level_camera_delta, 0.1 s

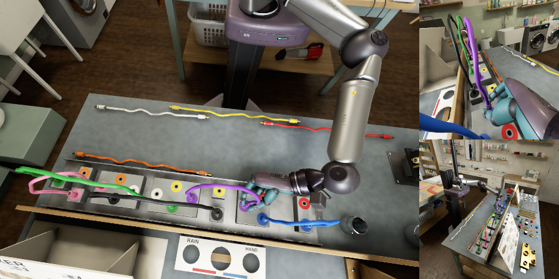R 111 567 58, -46 71 -53, -76 0 65, 2, tips 15 35 124, 16 58 125, 7 45 63, -10 43 56, -22 42 51. Base. Camera 1506, 1 91 42, 100 -1 0

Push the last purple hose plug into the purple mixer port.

R499504501500500500498t501511497i502489496m500500500r500500500l500500500 B500500500
